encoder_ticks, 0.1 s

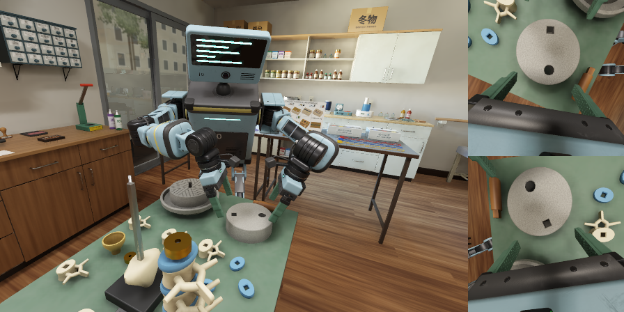R joints 116 10 -80 70 -89 78 -21, 600 36 89, 1 35 -94, 98 -19 -6, 110. L joints 103 31 -55 72 -94 97 -63, 618 188 89, -7 -38 -92, -99 16 1, 110. Torso joints 304. Base. Camera 1183 54 449, -94 1 -33, -1 100 4
3372,2163,1133,2839,1030,2931,1810,110,3216,2400,1427,2869,979,3153,1336,110,304,0,0,2048

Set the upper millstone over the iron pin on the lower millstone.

3366,2164,1132,2849,1015,2906,1777,110,3215,2401,1428,2872,980,3152,1337,110,304,0,0,2048
